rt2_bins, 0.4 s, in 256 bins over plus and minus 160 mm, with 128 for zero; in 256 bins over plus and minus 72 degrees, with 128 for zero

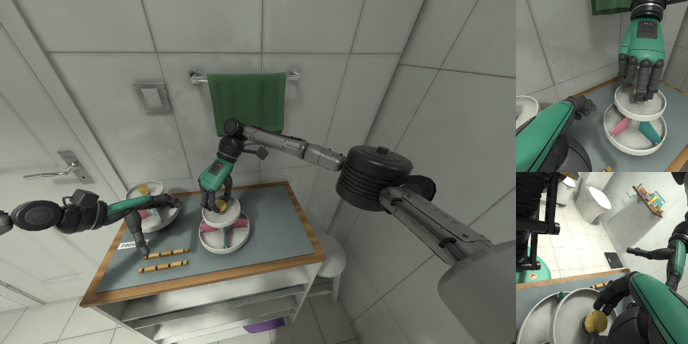R 486 29 167, 1 1 -100, -67 74 0, 28, tips 15 25 124, 24 67 125, 6 67 125, -10 40 66, -22 39 60. L 431 173 163, -18 -54 -82, -95 31 0, 96, tips 15 28 114, 21 -120 114, 4 -122 116, -13 -122 112, -28 -118 91. Base. Camera 114 -15 553, 79 -15 -60, -17 -98 1

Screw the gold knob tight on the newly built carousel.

0 128 129 126 128 128 128 186 128 125 128 128 126 128 128 124 128 128 128 128 128 128 128 128 128 128 128 128 128 0 128 128 128 128 128 128 128 128 128 128 128 128 128 128 128 128 128 128
